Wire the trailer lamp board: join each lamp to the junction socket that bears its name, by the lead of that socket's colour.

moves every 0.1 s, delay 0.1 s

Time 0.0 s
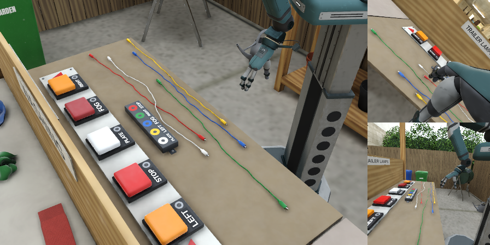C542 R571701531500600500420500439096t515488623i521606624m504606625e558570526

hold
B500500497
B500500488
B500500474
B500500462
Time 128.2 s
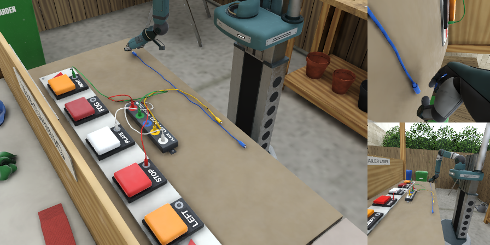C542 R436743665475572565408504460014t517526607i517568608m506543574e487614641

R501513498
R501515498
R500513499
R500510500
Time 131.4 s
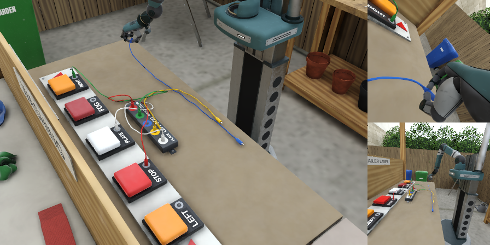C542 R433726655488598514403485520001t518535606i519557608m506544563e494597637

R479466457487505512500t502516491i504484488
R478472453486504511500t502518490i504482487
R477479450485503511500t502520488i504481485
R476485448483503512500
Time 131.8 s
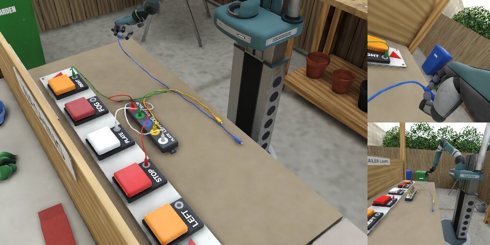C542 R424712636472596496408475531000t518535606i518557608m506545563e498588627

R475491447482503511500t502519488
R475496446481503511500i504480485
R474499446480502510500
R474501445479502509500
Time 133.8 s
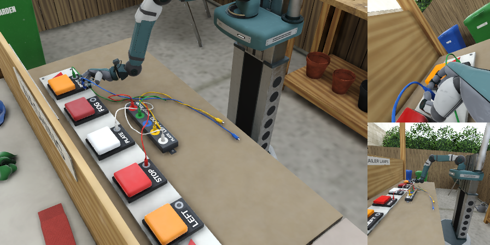C542 R391730565438523425423503564000t518536605i519557608m506545563e479639594

hold
Rt503518489i505480484
hold
R502500498
R506500494500499501500
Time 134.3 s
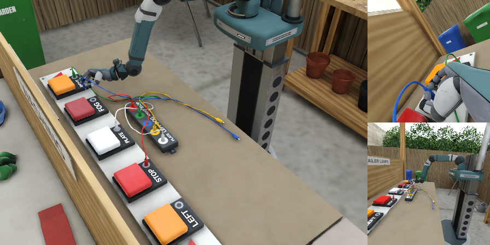C542 R391730565438523425423503564000t519536605i519557608m506545563e479639594

R510501489499498501500
R513502487499498501500
R514503486499497501500
R513505486499497501500t501517491i504482486
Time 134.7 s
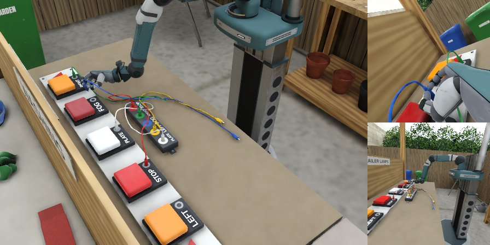C542 R395730562440522423422502562000t519536605i519556608m506545563e480639592

R511507488t501513494i504485489m500501499
R507508492499498501500t500509496i503488491m500501498
R504508495t500506497i502490493
R502507497m500499500
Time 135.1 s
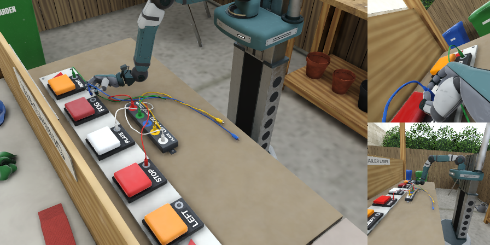C542 R399733557442520421420502560001t519535606i518557608m506546562e481641589

R501504498m500500501
R501504500
R500505500
R500505500
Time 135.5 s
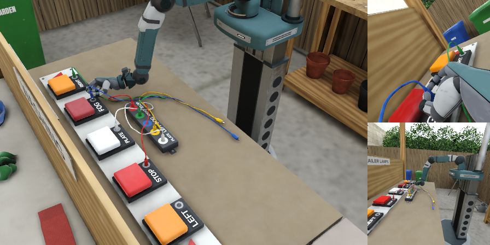C542 R400735556442520421420502559001t519534606i519556608m506545562e481644589

R500504500
R500503500
R500502501
R501502502
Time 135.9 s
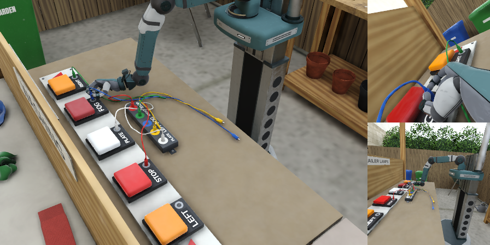C542 R400737556442520421420502559001t519534606i519556608m506546562e481646589

Rt500510496i502488492
R502502502t500512494i503487490
R502502501t501515493i503485489
R501503500t500511496i500488492
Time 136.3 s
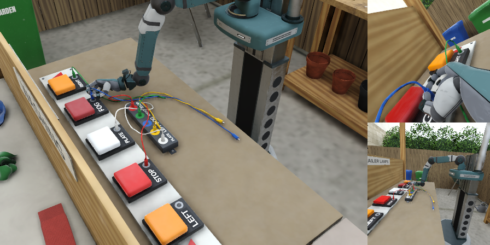C542 R400738557442520421420502560001t519534606i521556607m506546562e481646589

R501506500t501509497i501489493
R502508500t501511496i503487491
R502508500500500499500t501513494i502485489
R501509500t501516492i501484488
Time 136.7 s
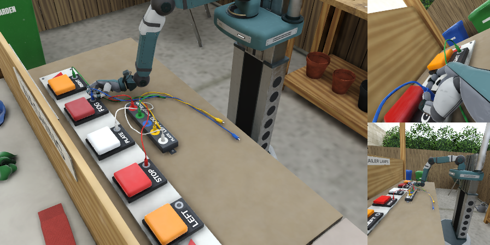C542 R400739557442519421420502560001t519535606i521556608m506546562e481648589

R501511500t501517491i503482486
R501510500t502519490i504480484
R503511499
Rt501520488i504481486
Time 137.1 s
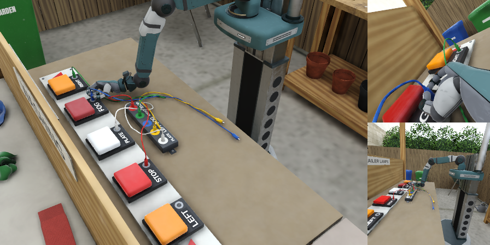C542 R400740557442519421420502560001t519535605i519556608m506546562e481649589

Rt501519488
hold
hold
R502504500
R501498500
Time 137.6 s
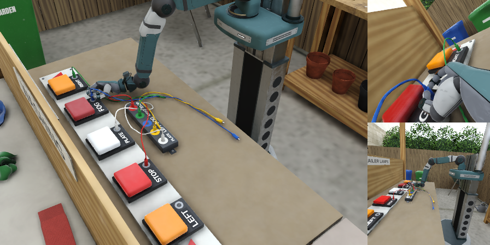C542 R400740557442519421420501559000t520536605i519557608m506546562e481649589

R501497500
R501499500
R501502501
R501505500
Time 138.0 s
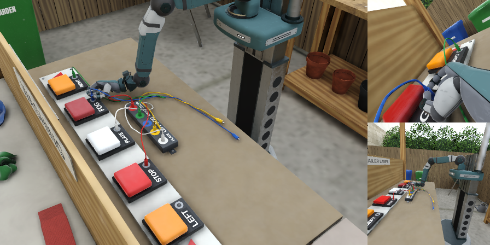C542 R400740556442520421420502560000t519536605i519557608m506546562e481648589

R501506500
hold
hold
R501504500t500510495i502489494
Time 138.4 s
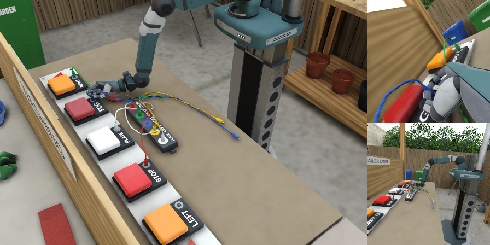C542 R400740557442519421420502560000t520536605i519557608m506546562e481649589

R501503500t499500500i500499500
Rt500498500i500502500
R502501501t500496501i499504500
R506499506500501500500t499491500i499509499m500499503
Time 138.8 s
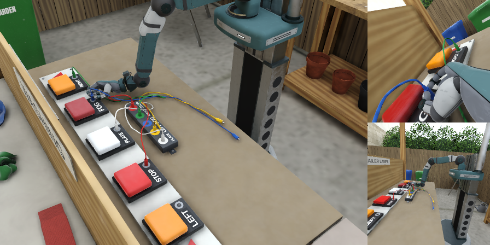C542 R400740557442520421420502560003t519535605i519559609m506546562e481648589

R511495514500502500500t498491501i498509499m500498507
R517491523500503500500t498496500i498506499m500498507
R523489531500504500500i499501500m500499507
R529487538500506500500t499501500i500499500m500500505
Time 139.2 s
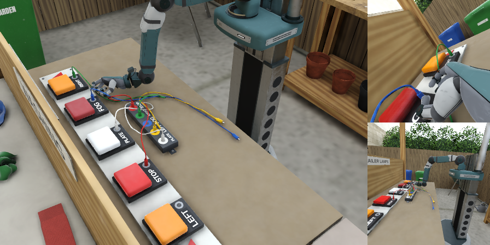C542 R406738564439520423422502562014t518527606i517568608m506543569e480644591

R534484542501506500500m500500504
R537476537503505498500
R539469526505503496500
R544468506506499496500m500500501
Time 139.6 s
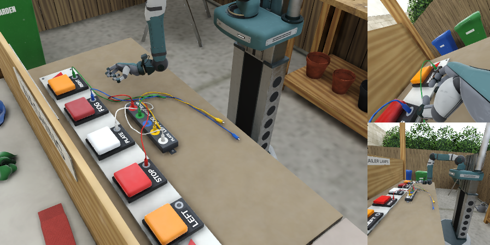C542 R421729581434525429427502569013t517527606i517567608m506543573e479633598

R548472487505495496500
R549476475505492496500
R549478469505490497500
R549482466504488497500
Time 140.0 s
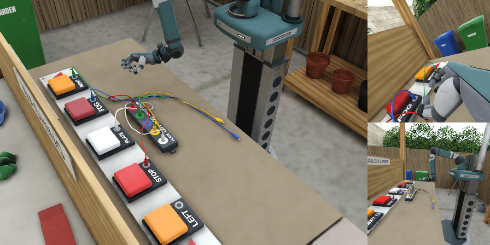C542 R441718576441534427422501563013t517527606i517567608m506543574e483616596

R547485463504487497500
R546488460505486497500
R545491457505484498500
R544494455505483498500
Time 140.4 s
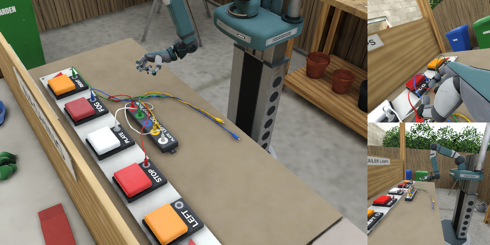C542 R462712561458542420412501547013t517527606i517567608m506543574e489608585

R543496454505483498500
R541498452505482498500
R540500451505482498500
R541502452505481499500
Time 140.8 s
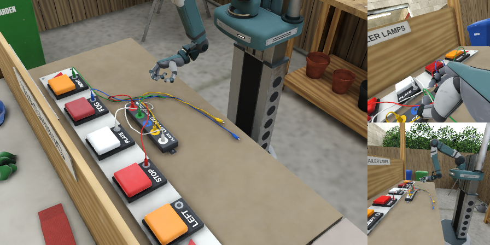C542 R480711543480549416403501524013t517527606i517567608m506543574e499603570

R544504455506481499500
R547506460506482499500
R550509465505482499500
R554512470505482500500
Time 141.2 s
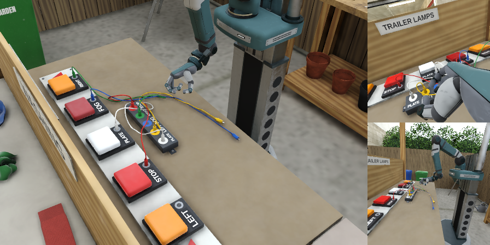C542 R500713526502557418400501498013t517527606i517567608m506543574e512600557

R556514475505482500500
R557517483505482500500
R557520490505483500500
R554526498505484501500
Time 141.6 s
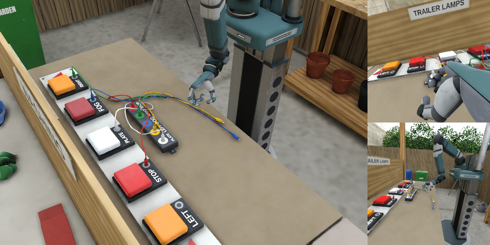C542 R524720517523563425404502472013t517527606i517567608m506543574e525604545

R549531503504485501500
R538534500504488501500
R527534494504490501500
R517530492504493501500
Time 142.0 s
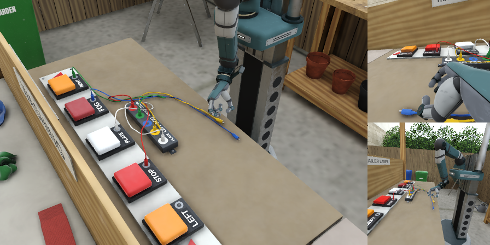C542 R542734518535568435411502454013t517527606i517567608m506543574e537617535

R510524494503496501500
R505516496502498500500
R502510498501499500500
R501505499
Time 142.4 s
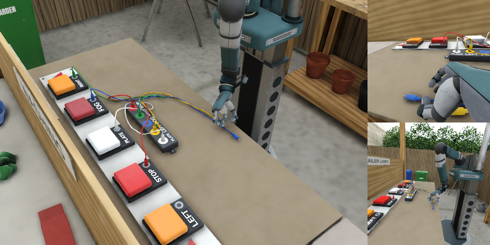C542 R546743516538570440414503449013t517527606i517567608m506543574e541626531

hold
hold
hold
R503500494500498500500
R507502488500497500500
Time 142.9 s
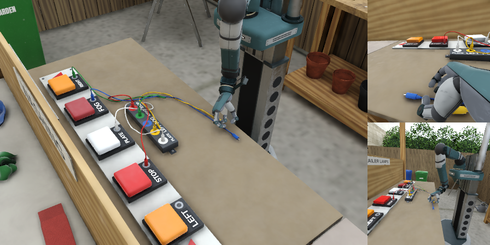C542 R546744515538570440414503449013t517527606i517567608m506543574e541627531

R510505485501496500500
R510509485501496500500
R508511489500497500500
R505511493500498500500
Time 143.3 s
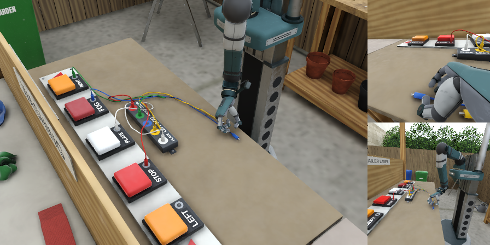C542 R550746510541571443417504444013t517527606i517567608m506543574e545627530

R502510497
R501508499
hold
hold
